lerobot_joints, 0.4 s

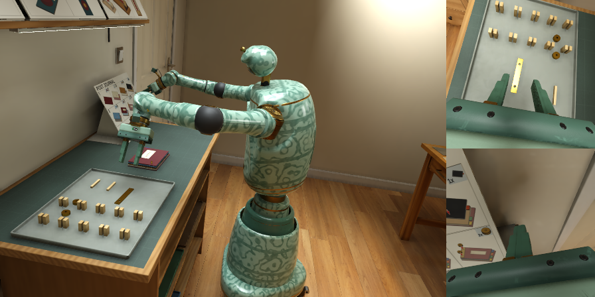R joints 89 48 -62 60 -130 50 0, 790 -441 144, 84 0 -54, 0 -100 -1, 0. L joints 122 53 -109 92 -155 128 73, 569 439 127, 8 56 -82, 99 -12 1, 42. Torso joints 223. Base. Camera 222 1498 632, 3 -93 -37, -99 -7 11
{"right_j1.pos": 89.1, "right_j2.pos": 48.0, "right_j3.pos": -62.5, "right_j4.pos": 60.3, "right_j5.pos": -130.4, "right_j6.pos": 49.7, "right_j7.pos": -0.2, "right_grip.pos": 0, "left_j1.pos": 121.6, "left_j2.pos": 52.6, "left_j3.pos": -109.0, "left_j4.pos": 92.0, "left_j5.pos": -155.1, "left_j6.pos": 127.9, "left_j7.pos": 72.7, "left_grip.pos": 38, "t1.pos": 222.5, "forward.pos": 0.0, "left.pos": 0.0, "turn_left.pos": 0.0}

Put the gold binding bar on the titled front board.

{"right_j1.pos": 89.5, "right_j2.pos": 40.1, "right_j3.pos": -62.7, "right_j4.pos": 50.5, "right_j5.pos": -131.0, "right_j6.pos": 46.0, "right_j7.pos": -1.0, "right_grip.pos": 0, "left_j1.pos": 121.6, "left_j2.pos": 52.6, "left_j3.pos": -109.0, "left_j4.pos": 92.0, "left_j5.pos": -155.1, "left_j6.pos": 127.9, "left_j7.pos": 72.7, "left_grip.pos": 38, "t1.pos": 222.5, "forward.pos": 0.0, "left.pos": -0.3, "turn_left.pos": 0.0}
